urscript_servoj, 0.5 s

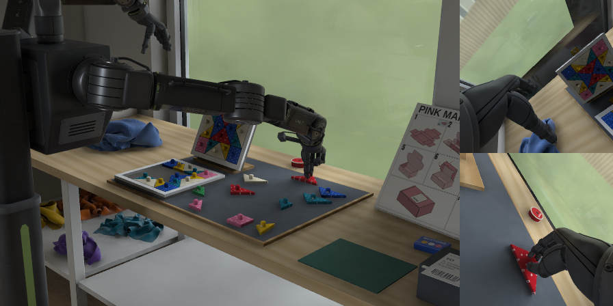R joints 79 31 -105 41 120 -36 -34, 698 -267 32, 0 0 -100, 87 50 0, 8, tips 12 27 105, 20 46 106, 6 48 105, -9 34 56, -18 33 50. L joints 139 50 -120 108 91 -68 56, 529 209 364, 0 0 -100, -100 0 0, 81, tips 13 10 103, 18 -89 104, 3 -90 105, -11 -90 102, -24 -88 86. Torso joints 670. Base. Camera -681 -1322 624, 68 68 -29, 71 -71 0
servoj([1.3772, 0.5346, -1.8324, 0.7089, 2.1015, -0.6250, -0.5883]) # right
rq_move(230) # right
set_thumb([0.012, 0.027, 0.105]) # right
set_index([0.020, 0.046, 0.106]) # right
set_middle([0.006, 0.048, 0.105]) # right
set_ring([-0.009, 0.034, 0.056]) # right
set_little([-0.018, 0.033, 0.050]) # right
servoj([2.4324, 0.8710, -2.1016, 1.8893, 1.5917, -1.1818, 0.9776]) # left
rq_move(0) # left
set_thumb([0.013, 0.010, 0.103]) # left
set_index([0.018, -0.089, 0.104]) # left
set_middle([0.003, -0.090, 0.105]) # left
set_ring([-0.011, -0.090, 0.102]) # left
set_little([-0.024, -0.088, 0.086]) # left
set_torso([0.670])
set_base([0.000, 0.000, 0.0000])

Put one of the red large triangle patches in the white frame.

servoj([1.5550, 0.6491, -2.0142, 1.0245, 2.0213, -0.5519, -0.3375]) # right
rq_move(255) # right
set_thumb([0.013, 0.035, 0.102]) # right
set_index([0.020, 0.045, 0.104]) # right
set_middle([0.006, 0.044, 0.104]) # right
set_ring([-0.009, 0.034, 0.052]) # right
set_little([-0.018, 0.033, 0.047]) # right
servoj([2.4317, 0.8723, -2.1028, 1.8927, 1.5889, -1.1803, 0.9804]) # left
set_torso([0.671])
set_base([0.000, 0.000, -0.0001])
